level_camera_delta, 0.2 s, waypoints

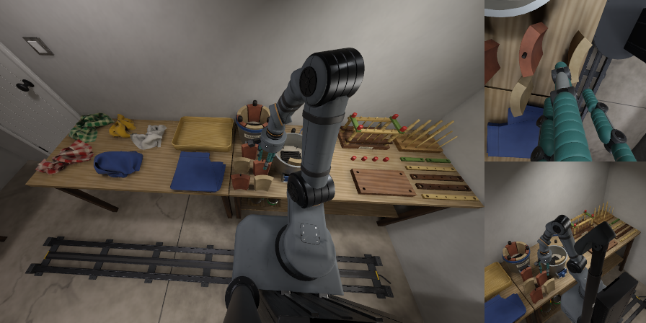R 114 667 428, -5 100 -1, 81 4 -58, 49. Base. Camera 900, 0 84 54, 100 0 0

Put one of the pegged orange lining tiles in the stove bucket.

R483505499501467500500 B500500500
